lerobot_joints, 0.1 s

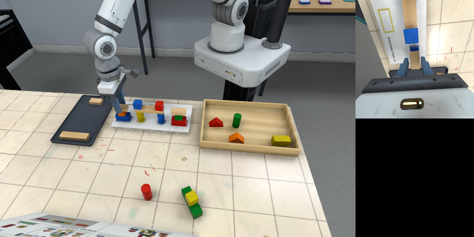R joints 3 38 99 0 43 50, 614 -30 77, -1 0 -100, 79 61 -1, 33. Torso joints 437. Base. Camera 847 526 566, -47 -53 -71, -72 70 -4
{"j1.pos": 3.0, "j2.pos": 38.3, "j3.pos": 99.1, "j4.pos": -0.2, "j5.pos": 42.8, "j6.pos": 49.6, "grip.pos": 30, "t1.pos": 437.5, "forward.pos": 0.0, "left.pos": 0.0, "turn_left.pos": 0.0}

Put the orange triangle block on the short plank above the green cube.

{"j1.pos": 2.7, "j2.pos": 35.9, "j3.pos": 99.2, "j4.pos": -0.2, "j5.pos": 45.1, "j6.pos": 50.0, "grip.pos": 30, "t1.pos": 437.6, "forward.pos": -0.1, "left.pos": 0.0, "turn_left.pos": 0.0}
